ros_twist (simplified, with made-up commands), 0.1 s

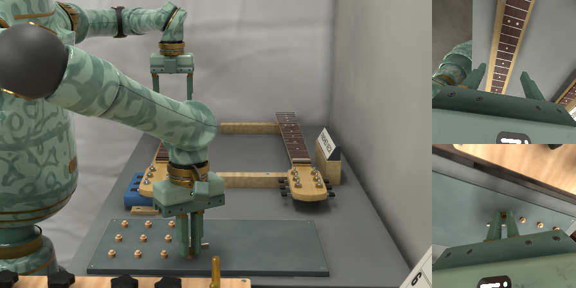R 430 -304 21, 0 0 -100, -86 -51 0, 12. L 343 313 141, 0 0 -100, 100 0 0, 75. Base. Camera 502 -1183 469, -3 96 -29, 100 3 -1

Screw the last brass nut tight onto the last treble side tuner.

right_twist: {linear: {x: -0.003, y: 0.000, z: 0.003}, angular: {x: 0.00, y: -0.04, z: 1.01}}
right_gripper: {position: 0.000}
left_twist: {linear: {x: 0.000, y: 0.000, z: 0.000}, angular: {x: 0.00, y: 0.00, z: 0.00}}
left_gripper: {position: 0.075}
cmd_vel: {linear: {x: 0.000, y: 0.000}, angular: {z: 0.00}}
